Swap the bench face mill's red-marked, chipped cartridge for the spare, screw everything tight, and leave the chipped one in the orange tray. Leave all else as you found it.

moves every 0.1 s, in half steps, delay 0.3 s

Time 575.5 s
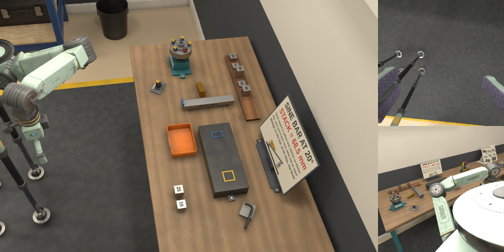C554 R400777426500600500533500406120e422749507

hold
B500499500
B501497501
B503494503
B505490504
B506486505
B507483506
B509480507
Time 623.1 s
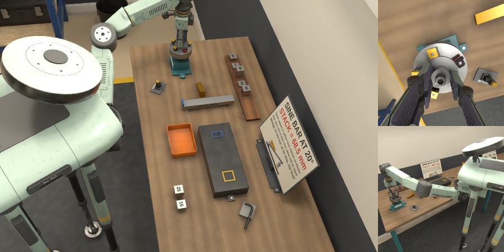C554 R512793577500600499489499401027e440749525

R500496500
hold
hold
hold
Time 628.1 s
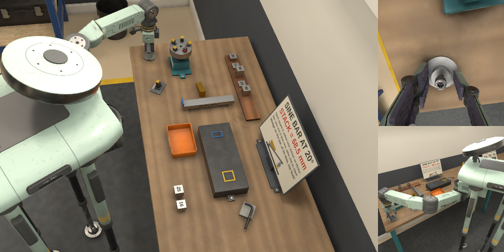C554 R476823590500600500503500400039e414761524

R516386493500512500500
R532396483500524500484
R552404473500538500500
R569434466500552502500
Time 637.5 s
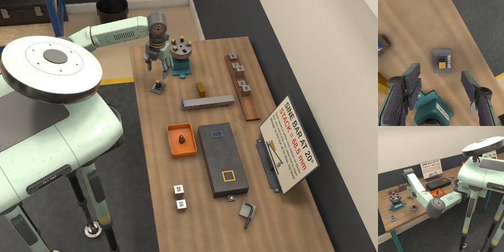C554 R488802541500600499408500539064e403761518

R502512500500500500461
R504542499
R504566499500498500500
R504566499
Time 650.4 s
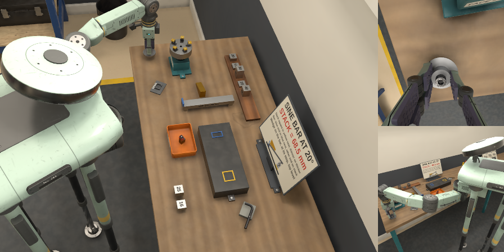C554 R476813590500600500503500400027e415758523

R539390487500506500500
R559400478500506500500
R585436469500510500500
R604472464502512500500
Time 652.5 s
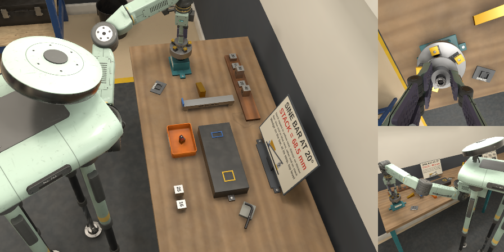C554 R512788578500600500489500401027e442747524

R500510500e495512505
R500510500
R500510500
R500508500
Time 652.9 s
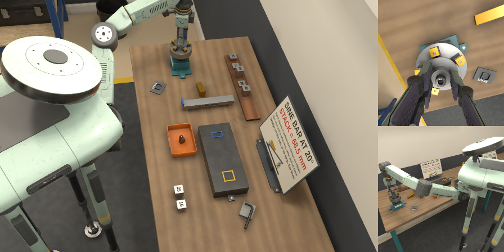C554 R512791578500600500489500401027e441749525

R500510500
R500510500
R500508500
R500504498
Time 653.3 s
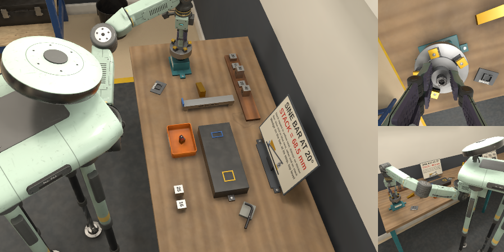C554 R512793578500600500489500401027e440750526

hold
hold
R500500500
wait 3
R500498500
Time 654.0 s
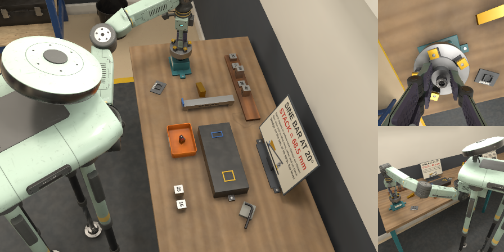C554 R512794578500600500489500401027e440750526

hold
hold
hold
R500498500500500500510
R500500500500500500506
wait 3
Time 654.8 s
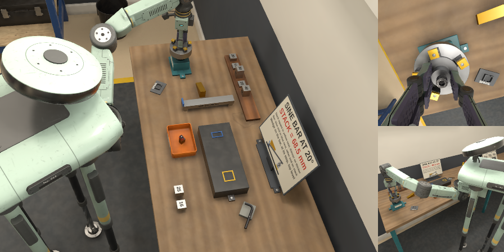C554 R512793578500600500489500401033e440750526

R500494500
R500482500
R500480498
R500486498
R498492500
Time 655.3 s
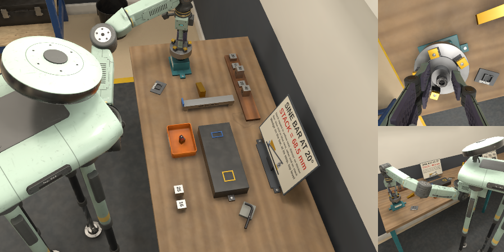C554 R512792578500600500489500401033e440749526

hold
R500500500
hold
R500500500500500500479
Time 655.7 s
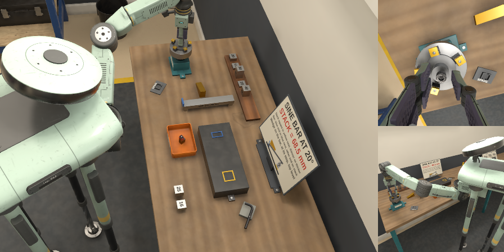C554 R512790577500600500489500401033e441749525

R500500500
hold
hold
hold
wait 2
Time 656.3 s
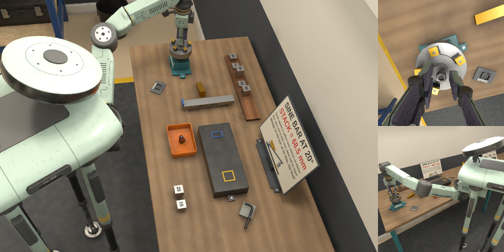C554 R512790578500600500489500401018e441749525

R500500500500528500497
R500500502500572500500
R500500502500604500500
R500500500500612500500
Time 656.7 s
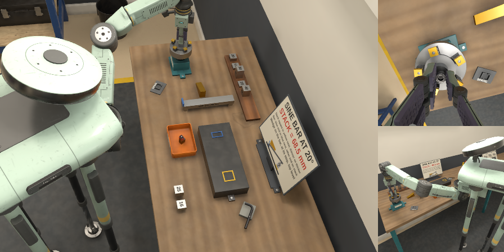C554 R512790577500600500481500402015e441749525

R500500500500612500500
R500500500500612500500
R500500500500612498500
R500500500500612500500
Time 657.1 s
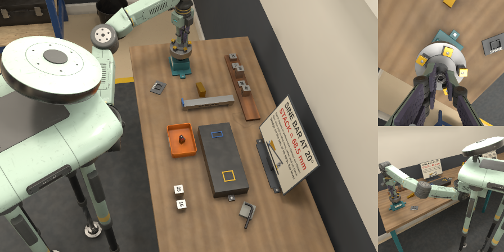C554 R512790577500600500418500443015e441752527

R500500500500614500500
R500500500500612500500
R500500500500610500500
R500500500500612500500
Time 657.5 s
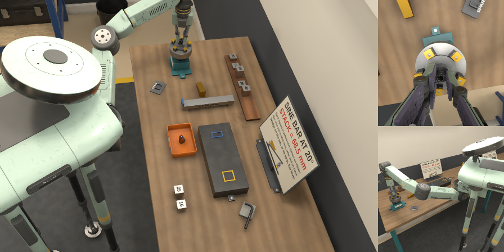C554 R512790577500600500403500523015e441755528

R500500500500612500500
R500500500500612500500
R500500500498610500500
R500500500498612500500
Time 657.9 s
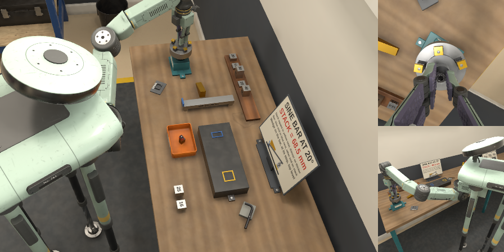C554 R512790577500600500451500587015e441758529

R500500500500610500500
R500500500500610500500e497492495
R500500500500610500500
R498500500500610500500
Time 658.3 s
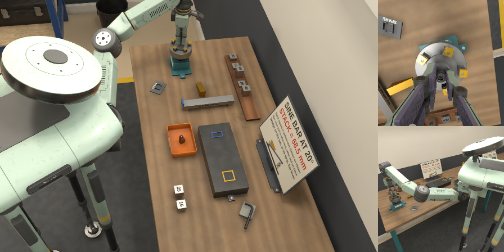C554 R512790577500600500530500595015e442760530

R498500500500610500500
R498500500500610500500
R500500500500612500500e499490496
R500500500500610500500
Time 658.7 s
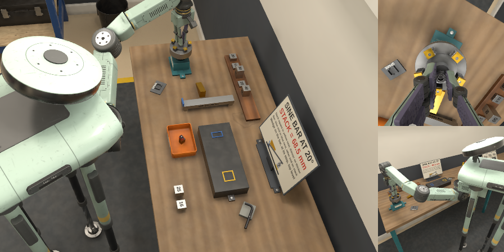C554 R512790577500600500590500544015e441760530

R498500500500610500500
R498500500500612500507
R500500500502582500500
R500500500502540500500
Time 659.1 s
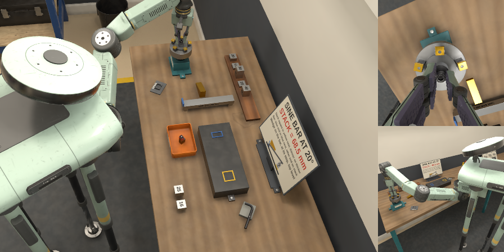C554 R512790577500600500593499463015e441759530

hold
hold
R500500500500472500500
R500500500500430500500
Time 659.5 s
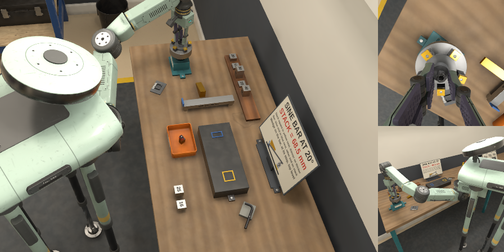C554 R512790577500600500573500432022e441760530

R500500500500402500500
R500500500498392500500
R500500502498392500500
R500500500500394500500
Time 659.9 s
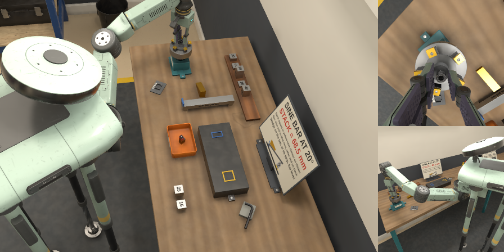C554 R512790577500600501595500468022e441759529

R500500500500392500500
R500498500500392500500
R500500500500394500500
R500500500500394500500
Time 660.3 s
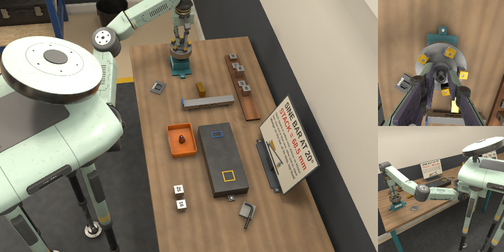C554 R512790577500600500589500546022e441757529

R498498500500392500500
R500500500500392500500
R500500500500394500500
R500500500500394500500
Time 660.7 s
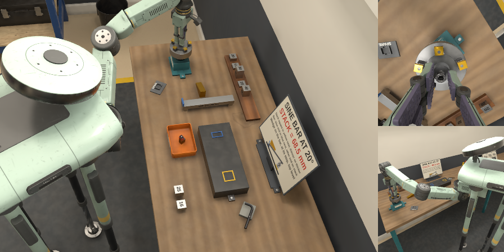C554 R512790577500600500529500596022e441754528

R500498500500392500500
R500500500500394500500e500478490
R500500500500392500500
R500500500500392500500
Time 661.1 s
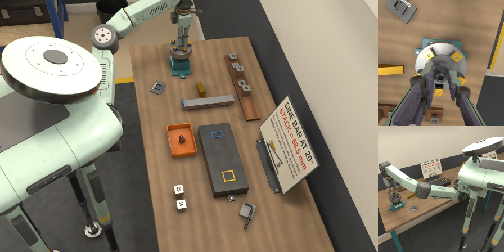C554 R512790577500600500454500589022e441751526

R500500500500392500500e499492496
R500500500500392500500e498502502
R500500500500394500500
R500500500500392500500e500500500
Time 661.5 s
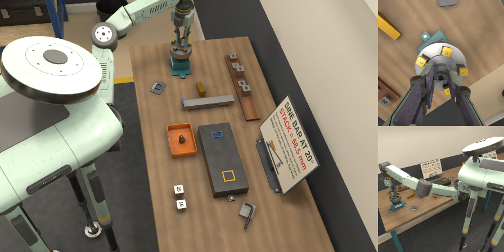C554 R512790577500600500404500529022e441748525

R500498500500392500500e500504502
R500500500500392500500
R500500500500394500500e500498498
R500500500500392500500e500504502
